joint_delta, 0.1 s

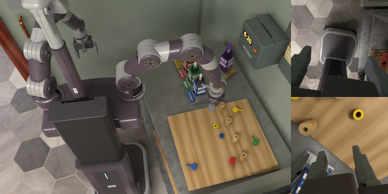R joints 92 39 33 86 1 22 25, 50 -587 125, 1 0 -100, -89 46 0, 45. L joints -22 29 19 103 0 28 22, 411 47 218, 0 0 -100, 0 -100 0, 94. Torso joints 824. Base. Camera -753 -279 1511, 55 2 -84, -9 -99 -8

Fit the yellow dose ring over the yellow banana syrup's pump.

R551573500444493480449500 L500500500500499500501500 B500500500
